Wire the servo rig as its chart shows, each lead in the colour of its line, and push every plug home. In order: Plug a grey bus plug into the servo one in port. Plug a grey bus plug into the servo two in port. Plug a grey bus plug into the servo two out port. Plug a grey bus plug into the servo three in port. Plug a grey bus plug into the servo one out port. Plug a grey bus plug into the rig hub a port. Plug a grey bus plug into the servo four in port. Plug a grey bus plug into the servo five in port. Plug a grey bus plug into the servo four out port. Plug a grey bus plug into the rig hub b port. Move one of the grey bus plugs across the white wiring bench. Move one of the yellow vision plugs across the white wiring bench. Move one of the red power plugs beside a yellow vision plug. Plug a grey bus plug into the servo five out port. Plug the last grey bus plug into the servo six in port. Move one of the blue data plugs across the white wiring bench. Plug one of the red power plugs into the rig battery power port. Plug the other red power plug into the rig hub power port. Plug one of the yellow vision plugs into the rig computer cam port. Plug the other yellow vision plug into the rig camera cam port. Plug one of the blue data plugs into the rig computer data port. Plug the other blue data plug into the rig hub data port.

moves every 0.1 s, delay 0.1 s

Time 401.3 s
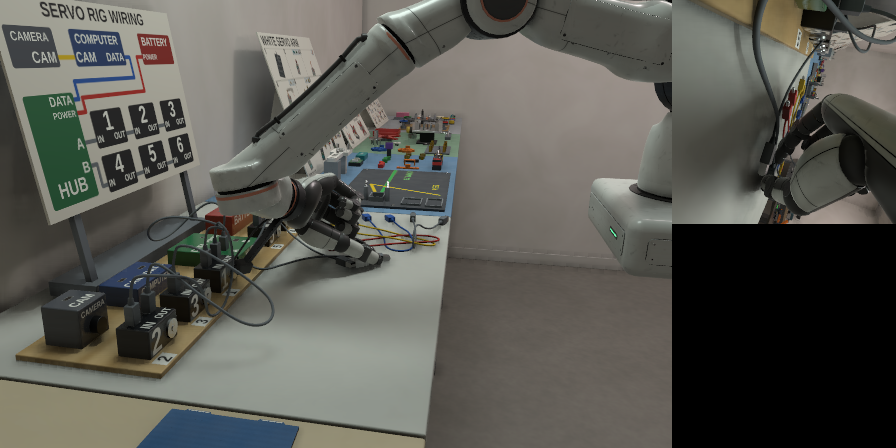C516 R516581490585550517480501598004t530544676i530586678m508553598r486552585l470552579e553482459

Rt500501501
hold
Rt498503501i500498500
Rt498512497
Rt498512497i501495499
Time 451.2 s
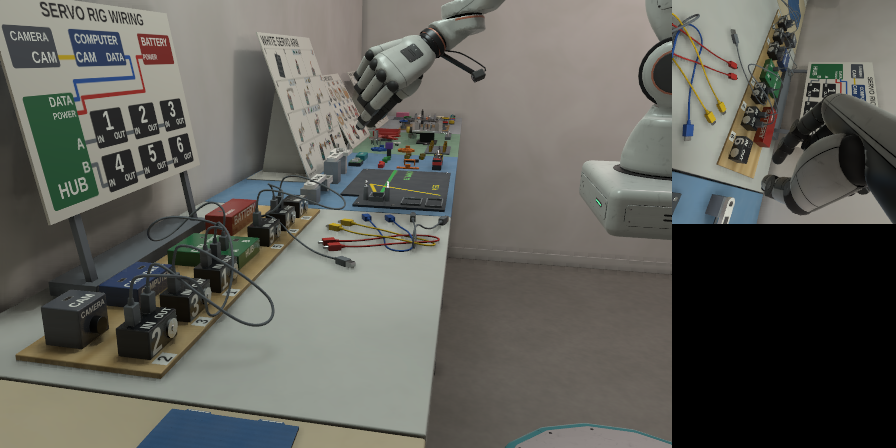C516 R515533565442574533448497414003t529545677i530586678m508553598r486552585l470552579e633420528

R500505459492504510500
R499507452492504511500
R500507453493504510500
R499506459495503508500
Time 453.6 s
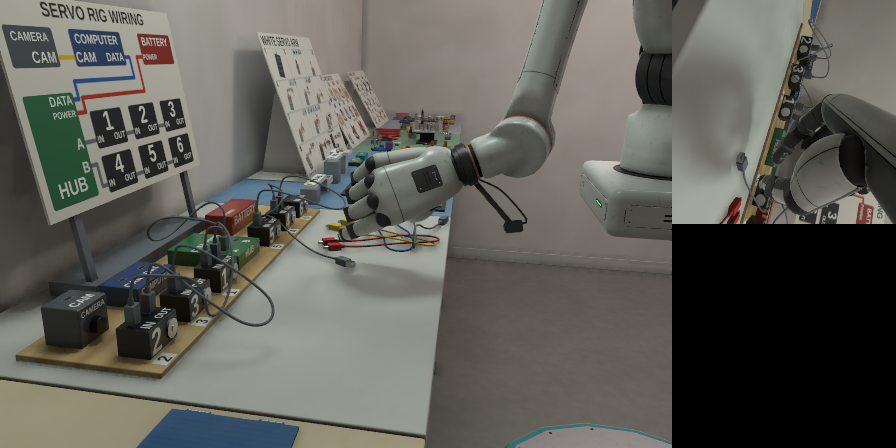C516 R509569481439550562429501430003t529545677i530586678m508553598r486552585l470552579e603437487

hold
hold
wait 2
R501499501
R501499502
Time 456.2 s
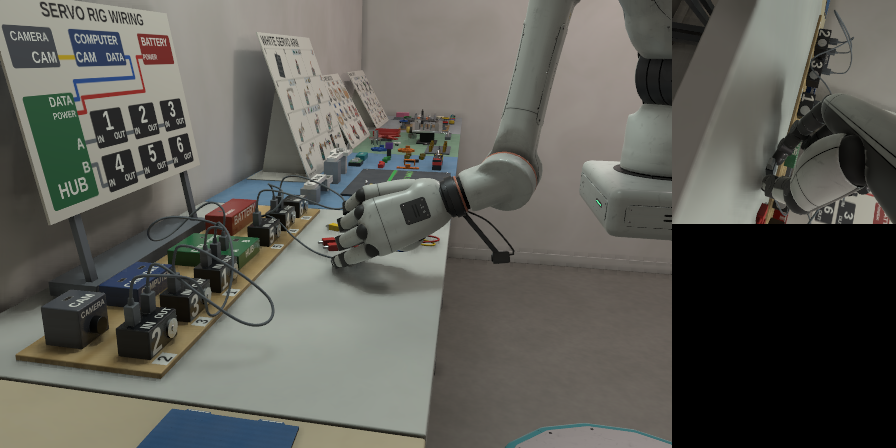C516 R506580484441550563427500432002t529546677i530584678m508553598r486552585l470552579e594446484

Rt501500500
Rt501499499i500502500
Rt498500499i500499500
Rt501501500i501495499
Rt500505500i500499500
Rt500512497i500497500
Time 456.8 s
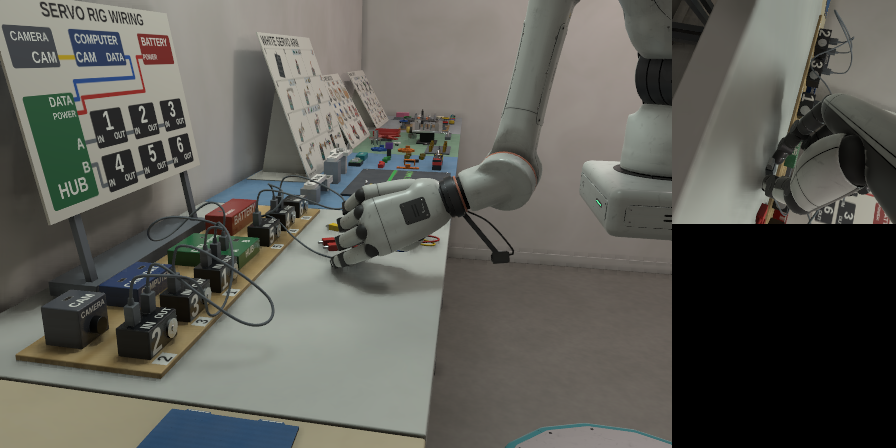C516 R505580484441550563427500432001t529546677i530584678m508553598r486552585l470552579e594446484

Rt499512497i500495499
Rt499512496i501494498
Rt501512496
Rt502511496
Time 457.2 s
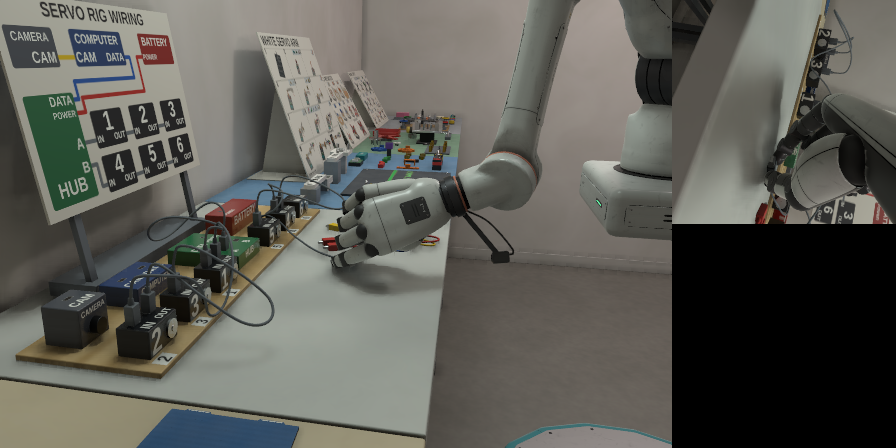C516 R505580484441550563427500432000t528553676i531585678m508553598r486552585l470552579e594446484

Ri500495499
hold
Rt502509497
Ri499494498
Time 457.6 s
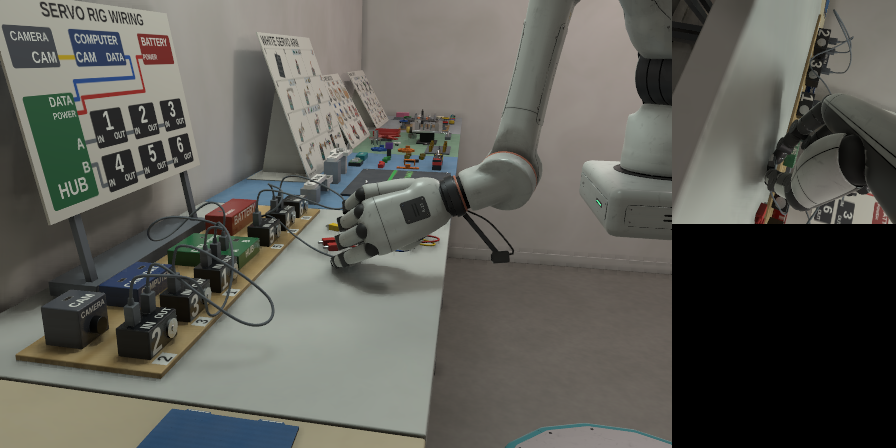C516 R506580484441549563427500432000t529554675i531586679m508553598r486552585l470552579e594446484

hold
hold
R501501501497500502500
R502502502494500506500
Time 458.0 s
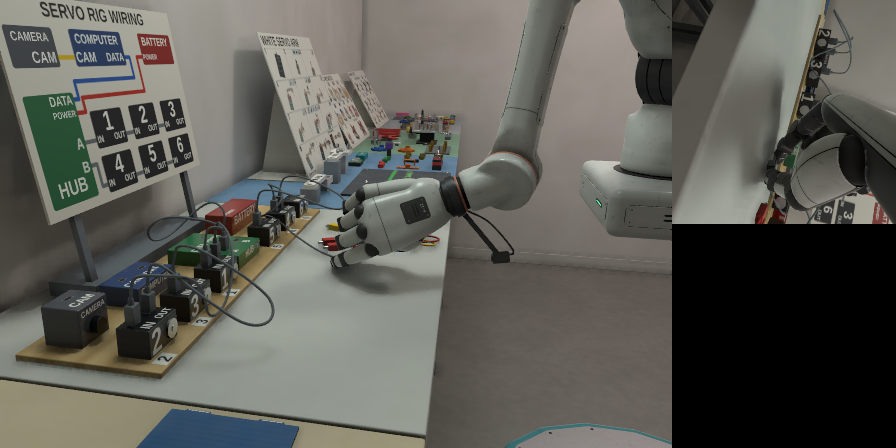C516 R506580484440550563427499432000t529554675i531586678m508553598r486552585l470552579e594446484

R502502502494500507500
hold
Rt505508497
Rt506508497i499494498
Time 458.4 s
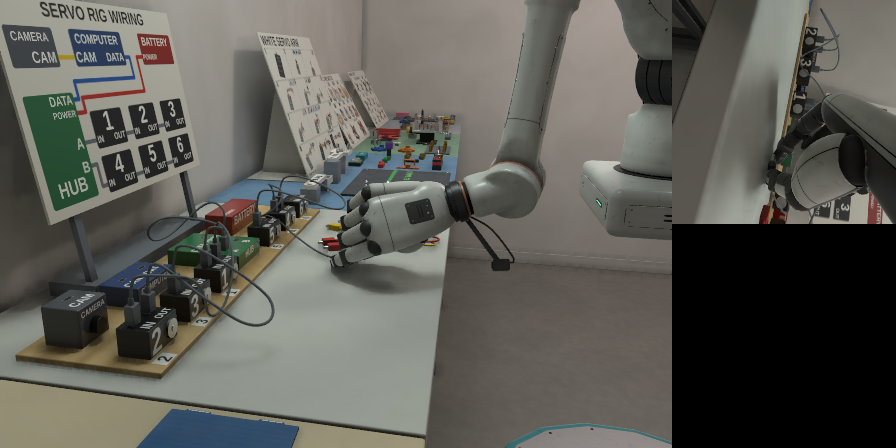C516 R506581484437549560427490432000t528554675i531586678m508553598r486552585l470552579e592448483

hold
Rt506506498i499495498
hold
R501499501
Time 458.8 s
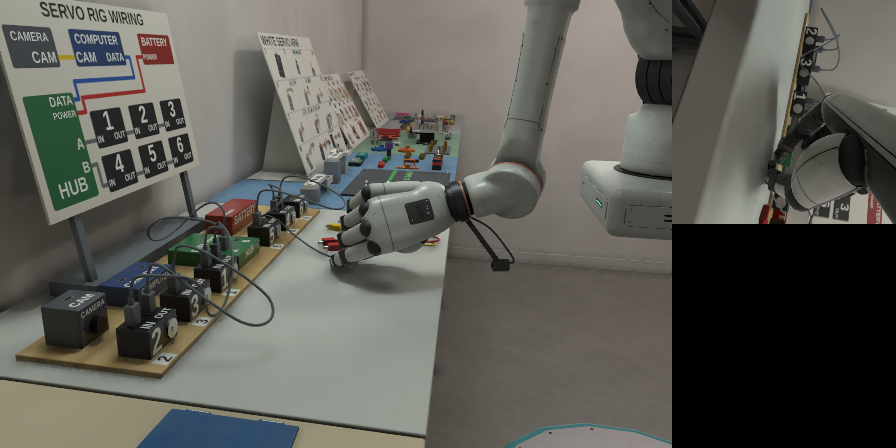C516 R506581484437549560427490432000t528554675i530587678m508553598r486552585l470552579e592448483

R502493499
R503489495500501499500
R506490485502502499500i500495499
R508493474503504499500t499506499
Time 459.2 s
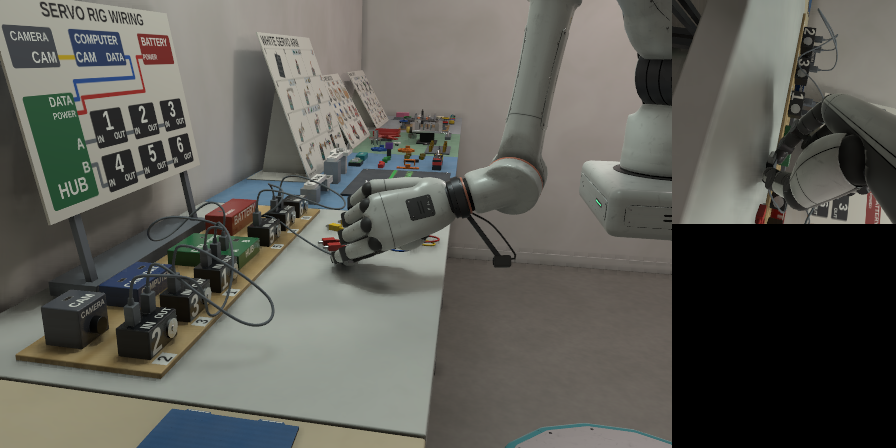C516 R506578482438549561427491433000t533554675i530587678m508553598r486552585l470552579e595445482

R510495466503506498500t497506499i500496499
R512495461503507497500t496506498
R513495460501508496500t496506498
R512495462499508495500
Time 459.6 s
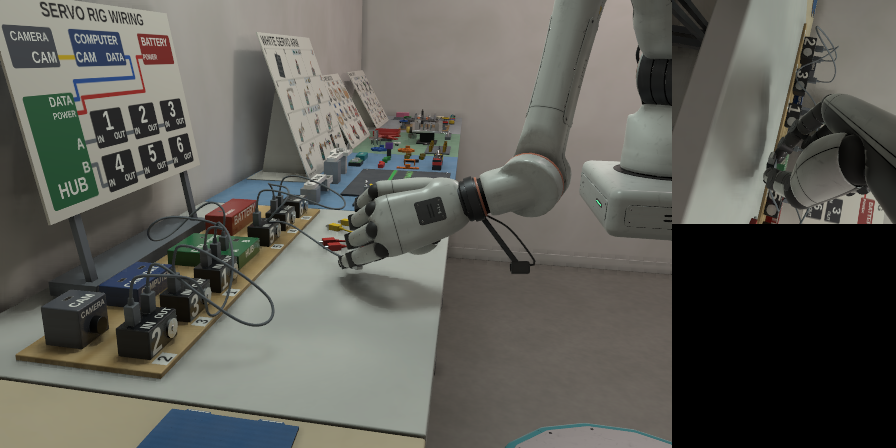C516 R511576467446549568421496439000t530555675i530588679m508553598r486552585l470552579e602446471

R509496470498507495500
R507497479498505497500
R504498490
hold
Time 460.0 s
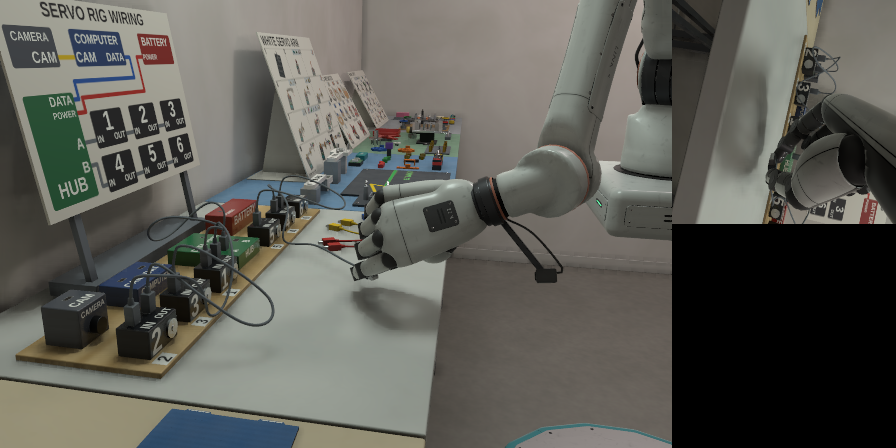C516 R516575456455553572415500447000t528555675i530588679m508553598r486552585l470552579e606447467

R500499501499500499500
hold
hold
hold
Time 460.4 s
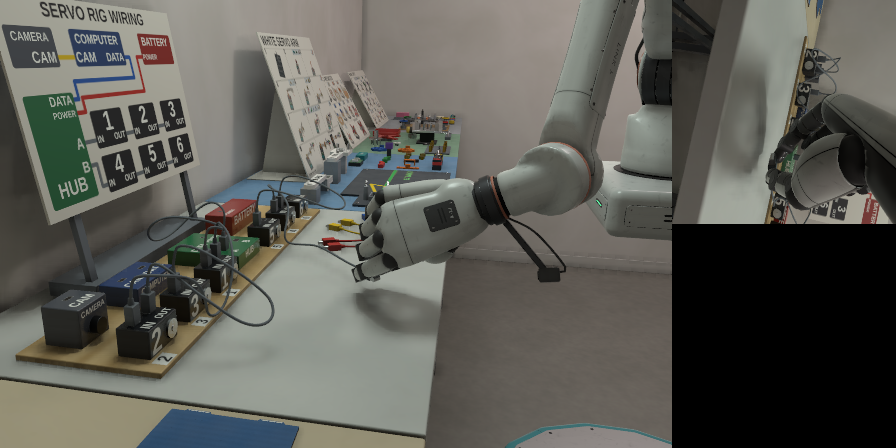C516 R516575456456554572415501447000t528555675i530588679m508553598r486552585l470552579e606446468

R498492503t504505499
R495487507499501500500t506505499
R486487517498503499500t507505498
R477492528497504497500t505506498
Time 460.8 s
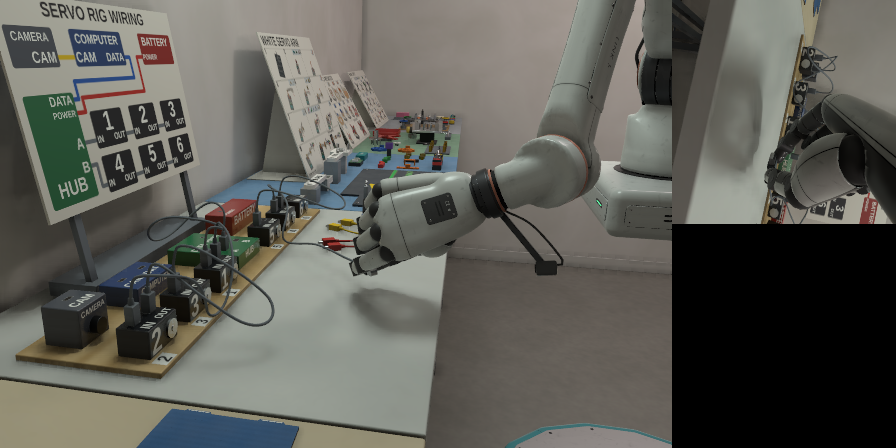C516 R514572457457555572414500448000t532555675i530588679m508553598r486552585l470552579e606444471

R469492536495505497500t501506498i500496499
R466492540495505497500t497506499
R465491541495504498500
R465491541495504498500
